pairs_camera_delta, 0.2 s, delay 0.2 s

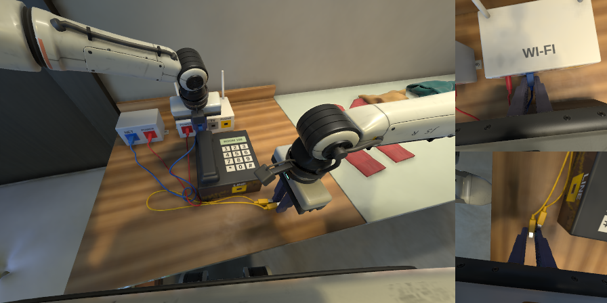R 137 139 418, 0 64 77, -22 -75 63, 17. L -95 -74 558, -7 35 93, 98 -16 14, 14. Base. Head -4 50. Camera 424, 0 -64 -77

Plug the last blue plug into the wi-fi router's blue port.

R: position x=+0 y=+1 z=+1 rotation rx=+0.0 ry=-0.1 rz=+0.1 grip=-17 | L: position x=+0 y=+2 z=-1 grip=+15
